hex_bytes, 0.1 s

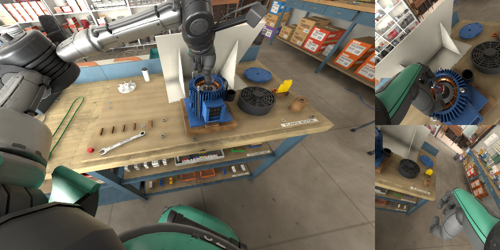R 425 136 97, 0 100 1, 19 -1 98, 11, tips 18 29 106, 17 66 108, 7 43 74, -10 40 66, -22 39 60. L 58 231 380, 10 99 -2, -10 -1 -99, 10, tips 17 -28 106, 18 -64 107, 6 -44 73, -10 -40 65, -22 -39 59. Base. Head 21 43. Camera 411, -4 77 63, 100 5 0

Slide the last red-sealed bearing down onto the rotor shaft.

800800800800800800E28800800800800800800800800800800800800800800800800800800800800800EB38007E47F6800800800800800800800800800800800800800800800800800
